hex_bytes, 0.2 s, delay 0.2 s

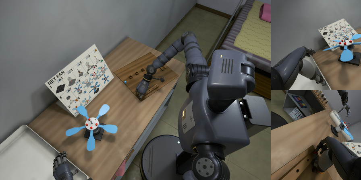R 96 1066 687, -14 99 4, -41 -2 -91, 2, tips 18 34 106, 18 58 108, 7 44 67, -9 40 60, -21 40 54. L -292 937 182, -10 82 56, 60 50 -62, 96, tips 15 12 123, 21 -106 124, 4 -106 125, -13 -107 122, -28 -104 102. Base. Camera 1088, 4 82 57, 100 -5 0

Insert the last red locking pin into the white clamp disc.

77B8D07098117FE85DFFF8008008008008008008008007F37F480B7F1800800800800800800800800800000800800800800800800800800800800800800800800800800800800
